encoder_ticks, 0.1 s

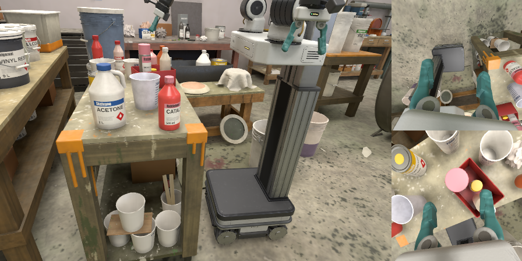R joints 2 22 -7 110 9 21 -8, 538 -239 1092, 46 -5 -89, -12 -99 0, 72. L joints 29 -3 -43 131 -3 51 0, 148 460 1115, 0 0 -100, 94 -34 0, 72. Torso joints 756. Camera 504 1033 1190, -14 -88 -46, -99 14 5
2066,2294,1967,3297,2147,2292,1961,72,2379,2010,1556,3536,2016,2633,2044,72,756

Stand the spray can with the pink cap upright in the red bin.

done
